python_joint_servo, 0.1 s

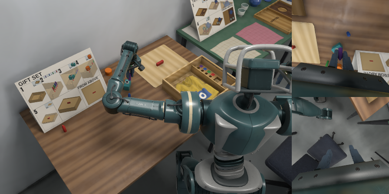R joints 138 78 -119 131 -72 98 -54, 311 -311 177, 1 -1 -100, 96 27 0, 55. L joints 93 86 -79 102 88 -100 48, 394 489 154, 9 6 -99, -55 84 1, 15. Torso joints 289. Base. Camera -618 383 1172, 64 1 -76, 2 -100 1
right.servo_j([2.403, 1.369, -2.069, 2.282, -1.252, 1.713, -0.949])
right.gripper.move(0.055)
left.servo_j([1.616, 1.502, -1.373, 1.776, 1.537, -1.740, 0.842])
left.gripper.move(0.015)
torso.move(0.289)
base.move(0.000, 0.000, 0.000)

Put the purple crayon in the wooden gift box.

right.servo_j([2.389, 1.370, -2.052, 2.281, -1.251, 1.718, -0.948])
left.servo_j([1.727, 1.398, -1.476, 1.802, 1.568, -1.748, 0.985])
left.gripper.move(0.010)
torso.move(0.288)
